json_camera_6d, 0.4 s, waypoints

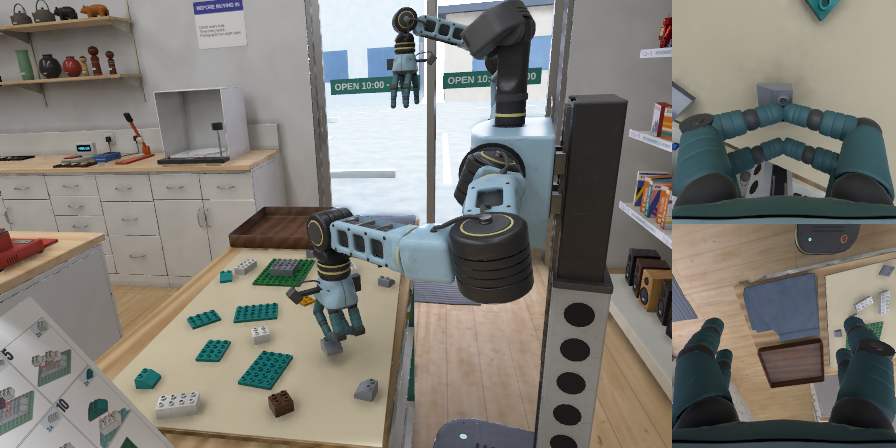R 206 -362 1356, 6 95 31, -39 31 -87, 112, tips 19 -66 131, 19 66 131, -19 66 131, -19 -66 131. L 5 217 861, 6 95 31, -42 -26 87, 0, tips 19 6 109, 19 -8 109, -19 -6 108, -19 5 108. Base. Camera 518, -6 -95 -31
{"right": {"position": [0.206, -0.362, 1.356], "rotation": [0.920, 0.069, -0.385, -0.387, 0.310, -0.869], "gripper": 0.112, "thumb": [0.019, -0.066, 0.131], "index": [0.019, 0.066, 0.131], "middle": [-0.019, 0.066, 0.131], "ring": [-0.019, -0.066, 0.131]}, "left": {"position": [0.005, 0.217, 0.861], "rotation": [-0.907, 0.179, -0.380, -0.416, -0.258, 0.872], "gripper": 0.000, "thumb": [0.019, 0.006, 0.109], "index": [0.019, -0.008, 0.109], "middle": [-0.019, -0.006, 0.108], "ring": [-0.019, 0.005, 0.108]}, "base": [0.000, 0.000, 0.000]}

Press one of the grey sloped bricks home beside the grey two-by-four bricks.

{"right": {"position": [0.205, -0.362, 1.356], "rotation": [0.920, 0.068, -0.386, -0.387, 0.308, -0.869], "gripper": 0.112, "thumb": [0.019, -0.066, 0.131], "index": [0.019, 0.066, 0.131], "middle": [-0.019, 0.066, 0.131], "ring": [-0.019, -0.066, 0.131]}, "left": {"position": [-0.045, 0.158, 0.990], "rotation": [-0.984, 0.107, -0.141, -0.167, -0.297, 0.940], "gripper": 0.000, "thumb": [0.019, 0.001, 0.105], "index": [0.019, -0.001, 0.103], "middle": [-0.019, 0.001, 0.103], "ring": [-0.019, -0.002, 0.103]}, "base": [0.000, 0.000, 0.000]}
